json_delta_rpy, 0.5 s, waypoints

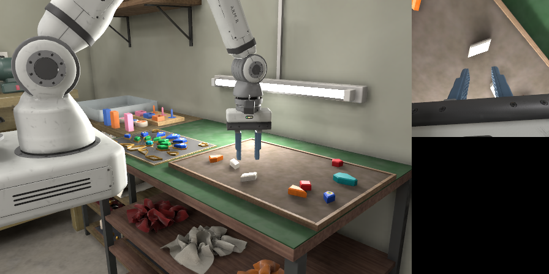R 499 -85 68, 0 1 -100, -83 56 0, 36. Base. Camera -53 -733 355, 53 81 -27, 83 -55 -3

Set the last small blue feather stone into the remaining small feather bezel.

{"arm": {"position": {"x": 38.3, "y": -192.8, "z": -1.5}, "rotation": {"roll": -0.6, "pitch": -0.2, "yaw": -0.7}}, "base": {"forward": 0.1, "left": 0.0, "turn_left": 0.0}}
